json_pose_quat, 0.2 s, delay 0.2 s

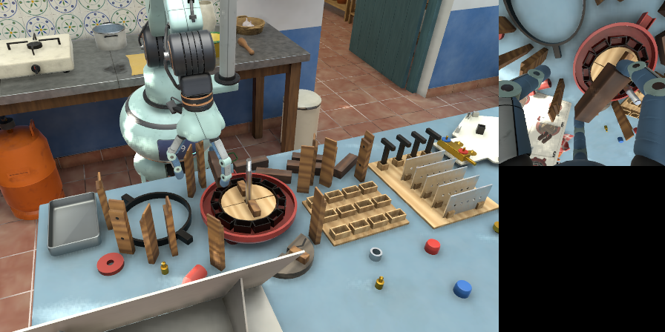R 461 -20 184, 1 4 -100, 8 100 4, 103, tips 0 -56 148, 56 26 147, -55 26 147. Base. Camera 1129 -180 687, -75 29 -59, 36 93 1
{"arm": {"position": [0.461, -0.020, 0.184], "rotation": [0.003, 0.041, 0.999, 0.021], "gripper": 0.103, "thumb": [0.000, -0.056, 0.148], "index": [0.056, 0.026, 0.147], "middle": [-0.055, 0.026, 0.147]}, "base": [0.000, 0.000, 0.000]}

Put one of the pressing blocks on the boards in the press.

{"arm": {"position": [0.449, 0.023, 0.116], "rotation": [0.005, 0.001, 1.000, 0.027], "gripper": 0.088, "thumb": [0.000, -0.057, 0.148], "index": [0.041, 0.024, 0.148], "middle": [-0.039, 0.023, 0.147]}}
